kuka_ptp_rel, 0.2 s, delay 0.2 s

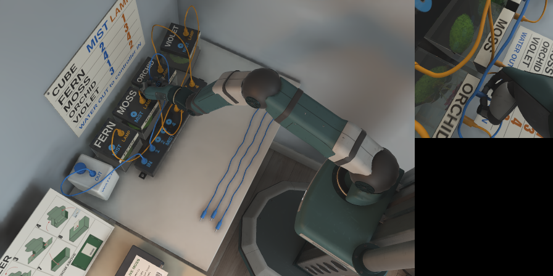R joints -1 70 84 -49 -77, 803 -10 149, 75 -57 -33, 61 79 2, 0, tips 14 35 106, 19 56 109, 7 45 63. Torso joints 725. Base. Camera 253 469 1361, 19 -31 -93, -83 -56 2

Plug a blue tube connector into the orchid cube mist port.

PTP_REL {A1 0.00, A2 0.07, A3 -0.07, A4 0.01, A5 0.00}
GRIP(0.0)
